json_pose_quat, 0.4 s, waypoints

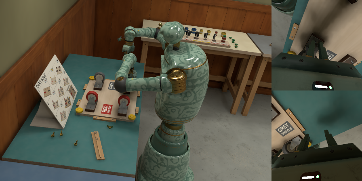R 392 -347 157, 1 0 -100, -30 -96 0, 52. L 361 -85 68, 0 -1 -100, 95 32 -1, 14. Base. Camera 306 1670 1073, -1 -86 -50, -99 -6 12
{"right": {"position": [0.392, -0.347, 0.157], "rotation": [0.002, -0.989, 0.150, -0.004], "gripper": 0.052}, "left": {"position": [0.361, -0.085, 0.068], "rotation": [0.000, -0.585, -0.811, 0.003], "gripper": 0.014}, "base": [0.000, 0.000, 0.000]}

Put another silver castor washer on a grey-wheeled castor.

{"right": {"position": [0.391, -0.347, 0.157]}, "left": {"position": [0.362, -0.087, 0.060], "gripper": 0.000}}
